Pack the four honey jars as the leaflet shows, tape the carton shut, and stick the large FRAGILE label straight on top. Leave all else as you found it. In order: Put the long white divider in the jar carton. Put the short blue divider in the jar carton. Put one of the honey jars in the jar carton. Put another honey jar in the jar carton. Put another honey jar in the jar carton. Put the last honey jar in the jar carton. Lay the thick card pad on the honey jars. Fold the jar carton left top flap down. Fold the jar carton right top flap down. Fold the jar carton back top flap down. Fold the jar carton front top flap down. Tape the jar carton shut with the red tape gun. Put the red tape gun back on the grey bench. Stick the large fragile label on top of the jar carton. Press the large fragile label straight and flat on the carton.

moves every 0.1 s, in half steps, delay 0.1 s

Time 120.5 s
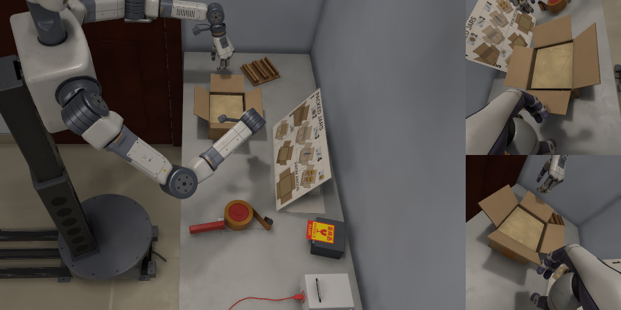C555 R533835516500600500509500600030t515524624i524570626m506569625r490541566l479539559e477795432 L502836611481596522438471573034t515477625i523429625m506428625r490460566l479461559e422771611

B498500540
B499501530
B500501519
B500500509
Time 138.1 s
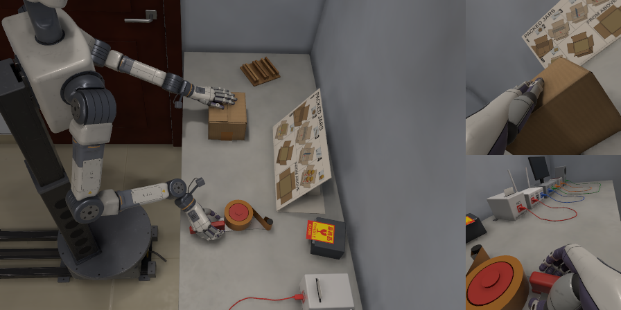C555 R512879438568572515522500402046t515516624i521578625m504578625r488579621l473580609e404817422 L503870570538592501408538498030t555396574i527356597m504347602r482355597l460377585e386812588

Li499504504
Li499505505r500503503
Li499504504m501509510
Rt500505500i500495500m500496500r500495500l500496500 Li500502503r500503503
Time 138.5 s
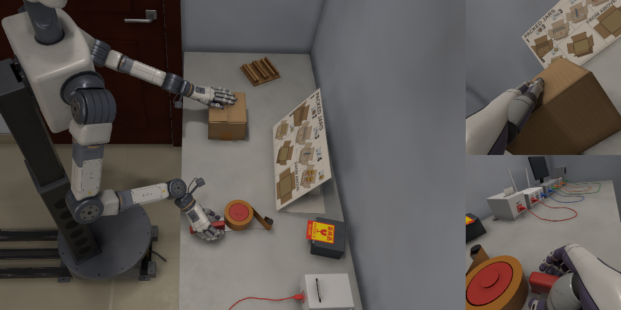C555 R512879438568572515522500402046t515516624i521578625m504578625r488579621l473580609e404817422 L503870570538592501408538498030t555396574i526357597m504346602r482356597l460377585e386812588

Lr500503504
Ri500495500m500496500r500495500l500496500 Li500502502m502510510r500502503
Rt500504500i500495500m500496500r500495500l500496500 Li499505505r500503504
Ri500496500m500496500r500495500l500496500 Li499507506r500503503
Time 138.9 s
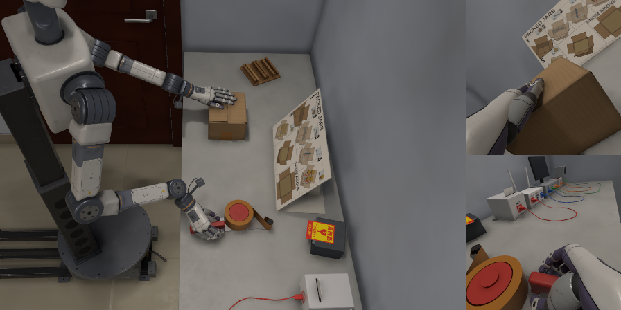C555 R512879438568572515522500402037t515521624i521572625m504574625r488574622l473576609e404817422 L503870570538592501408539498030t555396574i527357597m504346602r482355598l460377585e386812588

Rt500503500i500496500m500496500r500495500l500496500 Li500502501m502509509
Rt500504500i500495500m500496500r500495500l499496500 Li500501500r501502502
Rm500496500r500495500l499496500 Li500501499m502509508r501501501
Rt500504500i500495500m500496500r500495500l499495500 Lm502508508
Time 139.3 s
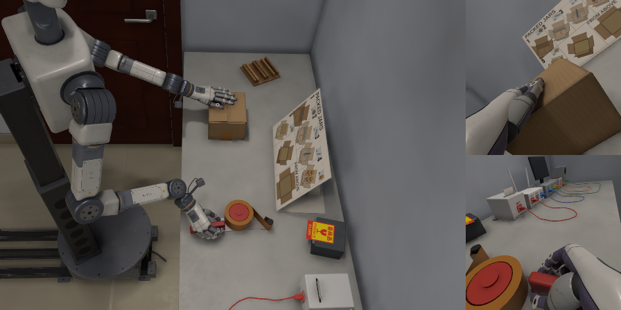C555 R512879438568572515522500402027t515525624i521566625m504568625r488566622l473571609e404817422 L503869570539592501408539498029t555396574i527357598m504347602r483356598l460378586e386812588

Rt500504500i500495500m500496500r500495500l500495500 Li500502500
Rt500504500i500501500m500496501r500495500l500495500 Li500503501m501510509l500500501
Rt500504500i500502500m500496501r500495500l500494500 Li500500499
Rt500499500m500496500r500498500l499495500 Li501499499r500502503
